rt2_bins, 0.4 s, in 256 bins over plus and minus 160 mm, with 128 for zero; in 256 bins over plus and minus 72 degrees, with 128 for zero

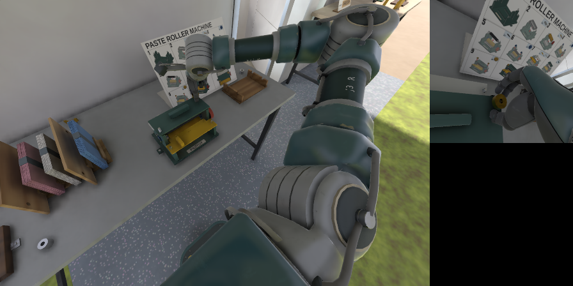R 526 -292 155, -1 -1 -100, 91 -41 -1, 31, tips 15 24 124, 24 69 125, 6 70 126, -10 40 66, -21 39 60. Base. Head -39 57. Camera 106 -47 548, 43 -35 -84, -63 -77 0

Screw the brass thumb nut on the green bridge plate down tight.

0 128 128 129 128 127 165 236 127 134 128 127 121 128 128 124 128 128 128 128 128 128 128 128 128 128 128 128
